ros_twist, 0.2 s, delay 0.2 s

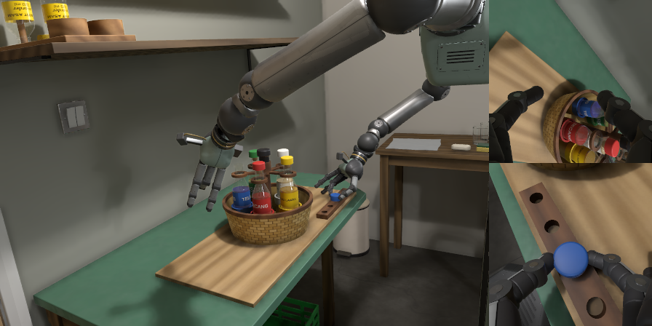R 407 -114 50, 39 61 -69, 84 -54 0, 30, tips 0 -24 144, 23 87 140, 0 23 146, -23 87 140. L 613 437 302, 67 -38 -64, 23 -71 66, 58, tips 0 38 145, 23 -101 131, 0 -37 147, -23 -102 129. Camera 106 1218 564, 43 -86 -26, -90 -42 -9

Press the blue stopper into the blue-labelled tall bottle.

right_twist: {linear: {x: 0.042, y: 0.032, z: 0.142}, angular: {x: 0.00, y: 0.00, z: 0.00}}
right_gripper: {position: 0.015}
right_thumb: {thumb_x: 0.000, thumb_y: 0.000, thumb_z: 0.000}
right_index: {index_x: 0.000, index_y: -0.007, index_z: 0.003}
right_middle: {middle_x: 0.000, middle_y: 0.000, middle_z: 0.000}
right_ring: {ring_x: 0.000, ring_y: -0.007, ring_z: 0.003}
left_twist: {linear: {x: 0.000, y: 0.000, z: 0.000}, angular: {x: 0.00, y: 0.00, z: 0.00}}
left_gripper: {position: 0.058}
left_thumb: {thumb_x: 0.000, thumb_y: 0.000, thumb_z: 0.000}
left_index: {index_x: 0.000, index_y: 0.000, index_z: 0.000}
left_middle: {middle_x: 0.000, middle_y: 0.000, middle_z: 0.000}
left_ring: {ring_x: 0.000, ring_y: 0.000, ring_z: 0.000}
